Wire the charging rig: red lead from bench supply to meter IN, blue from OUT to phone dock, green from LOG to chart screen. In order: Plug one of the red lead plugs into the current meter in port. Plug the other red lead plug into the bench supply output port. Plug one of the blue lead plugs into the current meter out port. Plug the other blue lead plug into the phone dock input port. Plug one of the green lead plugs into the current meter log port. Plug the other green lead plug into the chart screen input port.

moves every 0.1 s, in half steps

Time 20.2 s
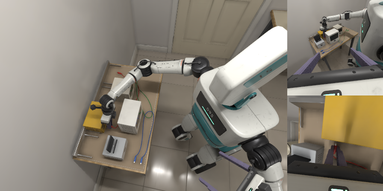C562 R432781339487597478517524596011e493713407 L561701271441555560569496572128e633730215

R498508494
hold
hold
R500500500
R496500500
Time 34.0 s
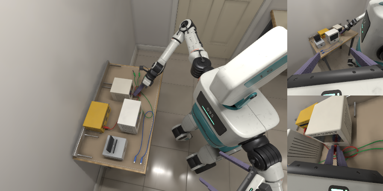C562 R471781400440573468516550585011e558695468 L561701271441555560569496572128e633730215

R480498506
R476498506500502504500
R476498506
R500500500500500500500
R498498502500500502500
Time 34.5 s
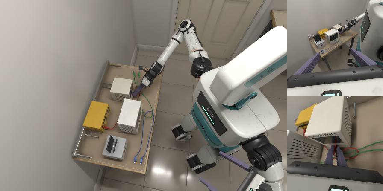C562 R470781400440573468516550585011e557695468 L561701271441555560569496572128e633730215

hold
hold
hold
hold
R502498500502502504500
R506498500
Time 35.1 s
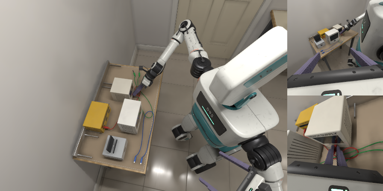C562 R470781400438572469516550585011e558696468 L561701271441555560569496572128e633730215

hold
hold
R506496500
hold
hold
R502498500
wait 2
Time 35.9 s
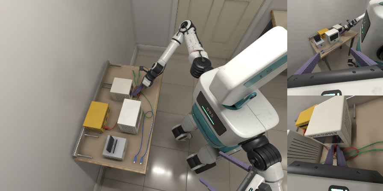C562 R470781400438572469515550585011e558696468 L561701271441555560569496572128e633730215

hold
R500500500
hold
hold
hold
R500500500500500500517
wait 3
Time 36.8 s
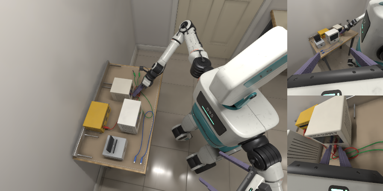C562 R469781400438572469515550585028e558696468 L561701271441555560569496572128e633730215

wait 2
R502498500
R510488502500496498500
R514478504500492496500
R514476502500490496500
R510474498500488496500
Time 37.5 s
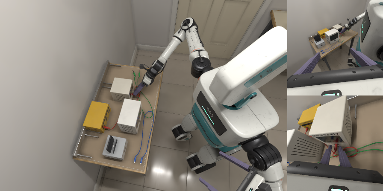C562 R472777401441573466512550586028e561691468 L561701271441555560569496572128e633730215

R510468492500484494500
R512460486502482492500
R514450476502476490500
R516440468504472490500
R515434458506468490500
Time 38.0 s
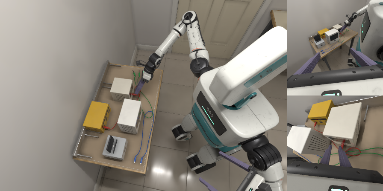C562 R475765396454578457499547588028e559679467 L561701271441555560569496572128e633730215

R515430450506466490500
R513430444506464492500
R511432440508464492504
R507440432512466494500
R503448424512466496500
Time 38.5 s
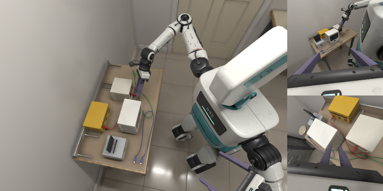C562 R479746380475585453473541587032e548684466 L561701271441555560569496572128e633730215

R501456414512466496500
R501464410514466498500
R497474404514466500500e369542426
R495482400514468500500
R494492398514468502500
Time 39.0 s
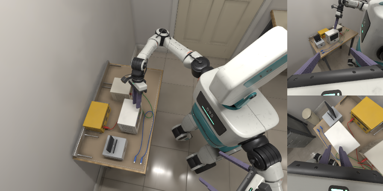C562 R479737355492591459447531579032e514696448 L561701271441555560569496572128e633730215

R494502396512468502500
R492510396512468504500
R492520398512468506500
R493530404512470506500
R495538408512472506500
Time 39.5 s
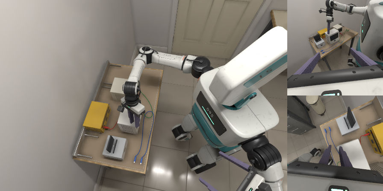C562 R477741327500595470424520562032e493700417 L561701271441555560569496572128e633730215

R495550412510472506500
R493560418510472506500
R495570424510472506500
R495578430510474508500
R495584436510474508500
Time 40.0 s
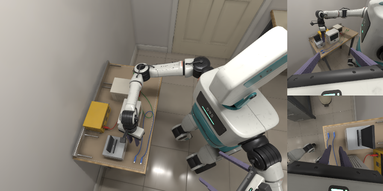C562 R476758305502598482410509542032e489704390 L561701271441555560569496572128e633730215

R497588442510474508500
R497590448508478508500
R497584454508480508500
R497568466506484506500
R498548478502490504500
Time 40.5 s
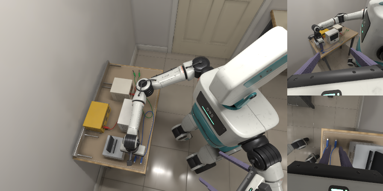C562 R475779292499600491403501523032e493710371 L561701271441555560569496572128e633730215

R498526490500496502500
hold
hold
hold
R504504498500500500484
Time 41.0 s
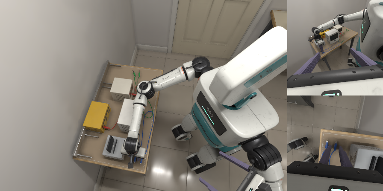C562 R475783290498600492402500521032e494712369 L561701271441555560569496572128e633730215

R510506496
R512508494
R512508494
R508510496
R504512498
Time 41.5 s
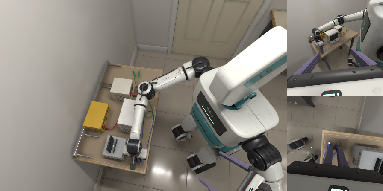C562 R477785289498600492402500521016e494713368 L561701271441555560569496572128e633730215

R500508500
hold
R494506502500500500500
R488506504
R484506504
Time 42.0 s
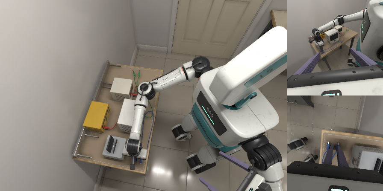C562 R476785289498600492402500521016e494713368 L561701271441555560569496572128e633730215

R484508504
R486510504
R488512502
R490512502
R492512502
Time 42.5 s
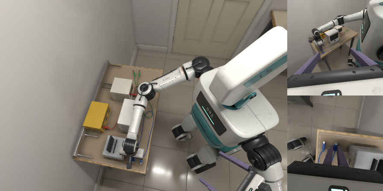C562 R472787290498600492402500521016e494713368 L561701271441555560569496572128e633730215

R494510502
R494512502500500502497
R496514502500500502508
R498512500
R498508500
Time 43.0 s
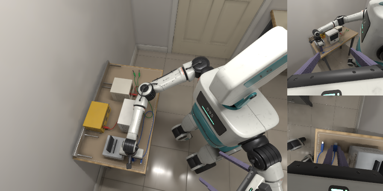C562 R472789290498600492402499521017e495714368 L561701271441555560569496572128e633730215

hold
R498506500500500500490
R498506500500500500509
hold
hold
hold
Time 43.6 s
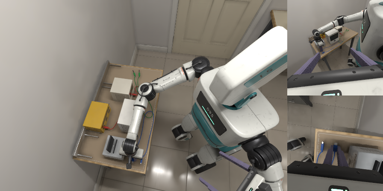C562 R472789290498600492402500521016e495714368 L561701271441555560569496572128e633730215

hold
hold
R500506500500500500492
R500506500500500500492
R500506500500500500492
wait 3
R498500500
R498492500
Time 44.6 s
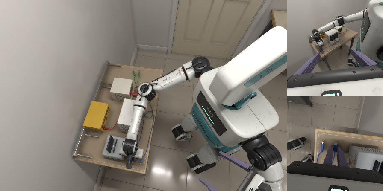C562 R472789290498600492402500520016e495714368 L561701271441555560569496572128e633730215

R498478500
R500466500
R502472500
R500486500
hold
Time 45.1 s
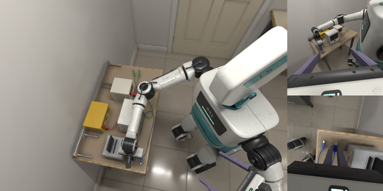C562 R472783290498600491402500520016e494712368 L561701271441555560569496572128e633730215

hold
hold
R510488518500506502500
R519474538502514506500
R519458562506522508500
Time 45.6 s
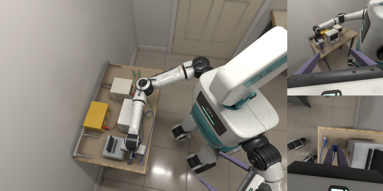C562 R474779296494600492404496527016e492711374 L561701271441555560569496572128e633730215

R515448578508530508500
R497446584510534508500
R475450584512536506500
R447460575512536504500
R423468563510534504500
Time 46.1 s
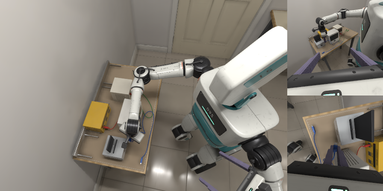C562 R467767317487599505418486556016e489704388 L561701271441555560569496572128e633730215

R409480551506532502500
R405492543504530502500
R409500539502528502500
R415504539498528504500
R427510545496530504500
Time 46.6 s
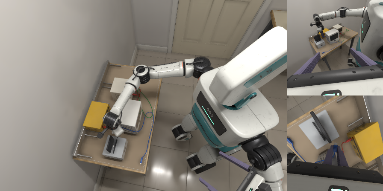C562 R443765329488599510437485577016e489701388 L561701271441555560569496572128e633730215

R443514549496534502500
R461516549496536502500
R477518546496536502500
R489518540496536502500
R497520538494536500500
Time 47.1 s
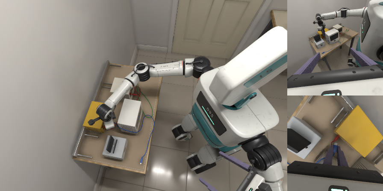C562 R435770340490599509464488593016e489703393 L561701271441555560569496572128e633730215

R503522536494536500500
R505522534494536500500
R502526532492536500500
R498528532492536500500
R494530528494534500500
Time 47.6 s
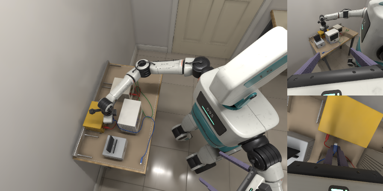C562 R436776349493600504501496600016e490707402 L561701271441555560569496572128e633730215

R492532524494530502500
R492530520496524502500
R492522514496518502500
hold
R498506504
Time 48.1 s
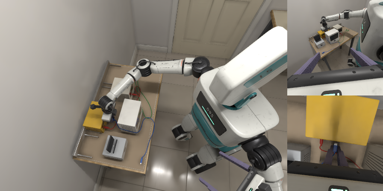C562 R434781352493600501519501598016e492709406 L561701271441555560569496572128e633730215

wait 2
R498504504
R492504502502500500500
R488504502
R488504502
R488504502
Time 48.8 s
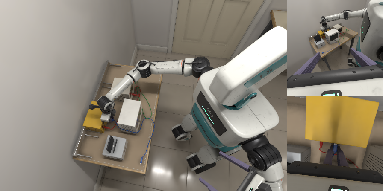C562 R433782352493600501519500598016e491709404 L561701271441555560569496572128e633730215

R488502504
R486502504
R486502504
R488502504
R486504504
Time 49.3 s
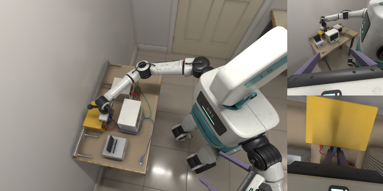C562 R430782353493600501519500598016e491709401 L561701271441555560569496572128e633730215

R482504506
R480504506
R480504506502500506500
R476504508
R474504508
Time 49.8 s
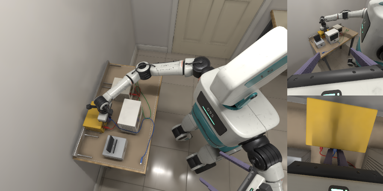C562 R428782353494600501519500598016e490709399 L561701271441555560569496572128e633730215

R478504508502500506500
R498502502500500502500
R498504502500500504500
hold
hold
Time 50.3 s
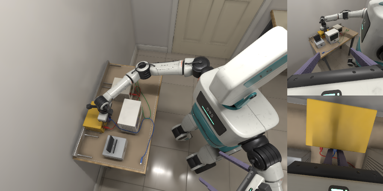C562 R428782353492600501520500598016e490709401 L561701271441555560569496572128e633730215

hold
hold
R500504504502498502500
R502504504
hold
hold
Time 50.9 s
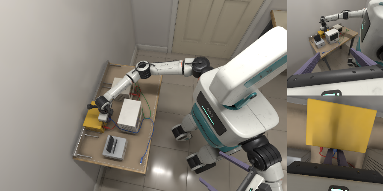C562 R428782353491600501519500598016e491709401 L561701271441555560569496572128e633730215

hold
R504502502
hold
hold
hold
R500500500500500500500
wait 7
R500500500500500500516 L478504504508500498460
L452510509514502496460
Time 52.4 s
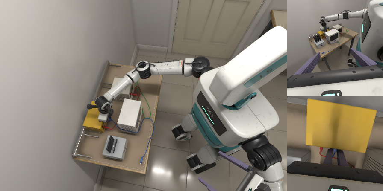C562 R428782353491600501519501598016e491709401 L559701271442554561569494572128e634730215

L428516513520502494460
L412516515524500492500
R504494500500496500500 L414512513518494490500
R510488500502492500500 L426508511510492490500
R512486500502490500500 L438504509504492490500
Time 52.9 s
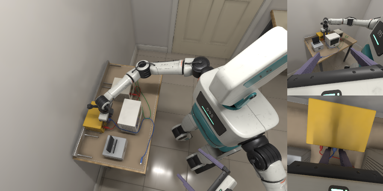C562 R429780353491600502517500599032e491709403 L538705275446548569568476570128e633716208

R510488498502490502500 L456502501502488490500e468464482
R508488498500490502500 L466498503498486490460e408560499
R508486496500490502500 L468494508496486490460e394562502
R508486492500488500500 L470494508492486490465e428506493
R512482488500482502500 L476496508490480488500e444472489
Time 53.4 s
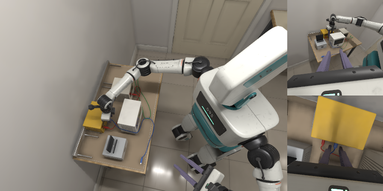C562 R432777352489599501507499600032e491707405 L528705277444556561556471578032e614716205

R514476480500476504500 L476496508490474484500
R512474474502470506500 L476496512490470484500
R510476468500466506468 L478498512490468484500
R505478464500464506500 L482502512492468484500
R501480464498464506500 L482506514494468484500
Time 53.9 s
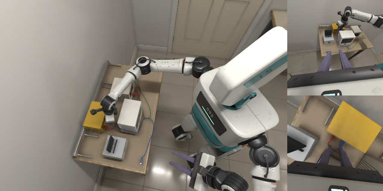C562 R434770344484599498478498597032e491705406 L522704280440570539528473592032e594706205

R497482462498464508500 L480512514496466486500
R491484464496466508500 L480514514496466486500
R489486464496466508500 L478520514496466486500
R485486462496464508500 L476524516496466488500e434468529
R485490462496464506500 L476530516498466488500e448454529
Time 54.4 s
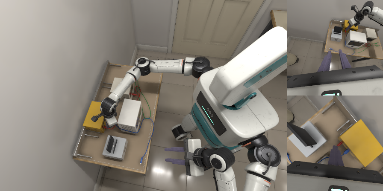C562 R432766334479597489446498584000e490704403 L516709284441579516494476597032e573696212

R483492464494464506500 L474536514498464490500e460450523
R483494464494466508500 L470544514498464492500e456458533
R483498462494466506500 L468552514498464492500e455466537
R483502464494464506500 L466560513498464492500e459464537
R483506464492464506500 L464566511496466494500e457478541
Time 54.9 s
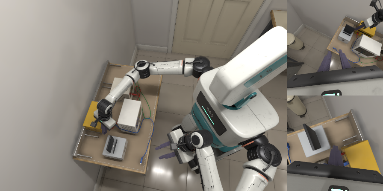C562 R428765324479595477421498562000e489704398 L508722288447584494459480589032e561685221

R485510464492466504500 L462570509496466494500e451504549
R487514464492466504500 L462574507496464496500e453498553
R493518466492468504500 L462578505494464498500e455500555
R498522468494472502500 L464578505492466500500e455518559
R500524472494474502500 L466580503492466498500e457526561
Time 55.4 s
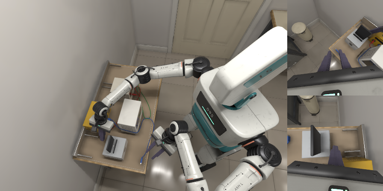C562 R425769315486592465406499535000e489707390 L497743289455585472431487571032e548686236

R500524474494476502500 L468580500490466498500e461516563
R502520480496482500500 L470578498488466500500e463522569
R504520484496486500500 L472576498488466500500e467536568
R506512488498490502500 L474574498488466500500
R510506494 L476574498488466500500
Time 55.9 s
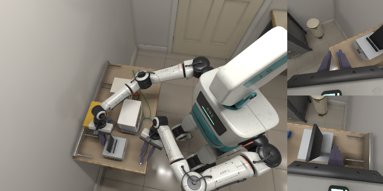C562 R426775309492591459402499519000e490710385 L489765289469581450411495546032e538694255

R508496498500500500500 L478572498488468498500
R508500500 L480568496490470498500
L484554498492476498500
R508500498 L490538500494482498500
R508500498 L496522500
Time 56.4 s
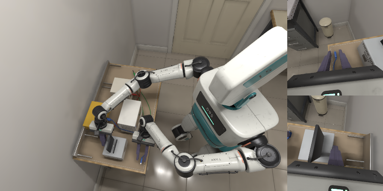C562 R427774309491591459402499520000e490710386 L484780288486575436402500521032e536706274

L498508500500498500500
hold
hold
L506500500500500502484
L510502498
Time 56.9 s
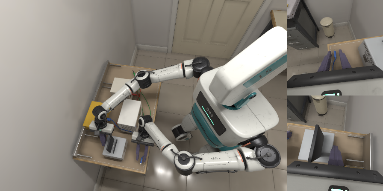C562 R427774309491591459402499520000e490710386 L484782288487575436402500520032e536707274

L512502496
L514502496502500500500
L514502498
L512502498
L508508498
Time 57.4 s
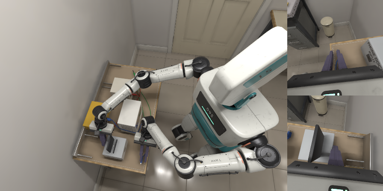C562 R427774309491591459402499520000e490710386 L487782287486576436402499520016e536707271

L502512500
L500508500
hold
L494502502
L488502502
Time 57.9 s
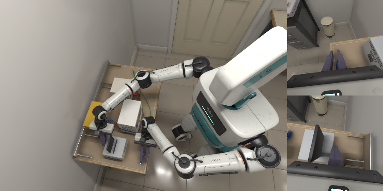C562 R427774309491591459402499520000e490710386 L487783287487576436402499520016e536708272

R508500498 L486504504
L486504504
L486506504
L486508504
L488510502
